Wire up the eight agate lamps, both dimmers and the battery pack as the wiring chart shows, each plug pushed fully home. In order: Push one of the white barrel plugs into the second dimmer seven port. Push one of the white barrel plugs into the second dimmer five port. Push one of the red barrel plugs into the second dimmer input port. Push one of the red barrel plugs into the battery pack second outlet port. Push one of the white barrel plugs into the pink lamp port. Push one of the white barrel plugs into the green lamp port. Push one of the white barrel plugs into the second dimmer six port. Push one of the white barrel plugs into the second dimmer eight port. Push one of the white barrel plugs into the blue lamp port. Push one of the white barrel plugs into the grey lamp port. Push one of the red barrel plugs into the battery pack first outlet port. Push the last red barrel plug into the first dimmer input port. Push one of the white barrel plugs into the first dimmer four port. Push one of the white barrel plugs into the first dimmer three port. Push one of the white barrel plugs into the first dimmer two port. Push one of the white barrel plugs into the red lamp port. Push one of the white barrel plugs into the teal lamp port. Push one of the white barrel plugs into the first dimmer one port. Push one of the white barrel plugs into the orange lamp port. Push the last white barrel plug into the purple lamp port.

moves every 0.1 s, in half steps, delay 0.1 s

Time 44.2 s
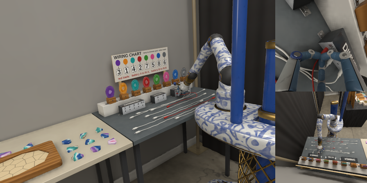C515 R580624652466575557557468576000t500492633i505504630m492507634e628516570

R501500497t500494496i506502498m498499493
R506498490t500482499i518510502m484507498
R514486478t500479502i521512504m481509500
R517470472500496500500i515509503m481509502
R519458471499478498500t500494500m489506501
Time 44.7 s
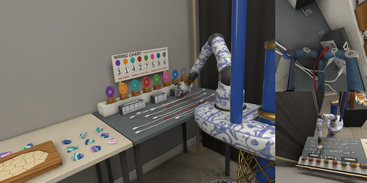C515 R581623650466574558557467575028t500477632i519511632m482511631e629514568

R519448471498458496500t500499500m498501501
R514442469498446496500t500501499m502499500
R504444467499444498500
R491454462499442498500m502499500
R477464458498440496500e567542492
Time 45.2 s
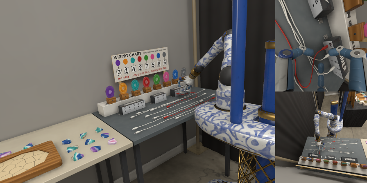C515 R584610641451576543527466590042t500471632i525515632m474515632e651513561

R467472454498440496500e546544502
R461478452498442496500
R459482451498442496500
R456488450498442496500
R455496448498442496500
